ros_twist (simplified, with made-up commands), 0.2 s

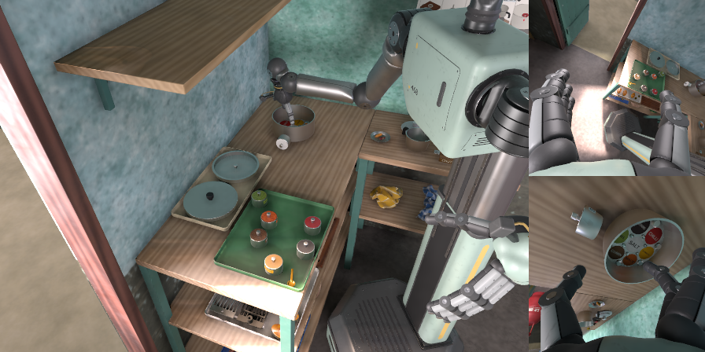R 339 -635 147, -21 -17 -96, 12 -98 15, 87, tips 0 -57 146, 23 101 130, 0 47 147, -23 102 130. L 331 448 526, 66 -40 -64, -30 -92 27, 126, tips 0 76 145, 23 -74 147, 0 -74 147, -23 -74 147. Base. Camera 637 773 1026, -10 -75 -65, -99 16 -4

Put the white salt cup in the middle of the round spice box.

right_twist: {linear: {x: 0.039, y: 0.054, z: -0.022}, angular: {x: -0.03, y: 0.32, z: 0.60}}
right_gripper: {position: 0.085}
right_thumb: {thumb_x: 0.000, thumb_y: 0.020, thumb_z: -0.004}
right_index: {index_x: 0.000, index_y: 0.012, index_z: -0.005}
right_middle: {middle_x: 0.000, middle_y: 0.018, middle_z: 0.000}
right_ring: {ring_x: 0.000, ring_y: 0.005, ring_z: -0.006}
left_twist: {linear: {x: 0.000, y: 0.000, z: 0.000}, angular: {x: 0.00, y: 0.00, z: 0.00}}
left_gripper: {position: 0.126}
left_thumb: {thumb_x: 0.000, thumb_y: 0.000, thumb_z: 0.000}
left_index: {index_x: 0.000, index_y: 0.000, index_z: 0.000}
left_middle: {middle_x: 0.000, middle_y: 0.000, middle_z: 0.000}
left_ring: {ring_x: 0.000, ring_y: 0.000, ring_z: 0.000}
cmd_vel: {linear: {x: 0.000, y: 0.000}, angular: {z: 0.00}}
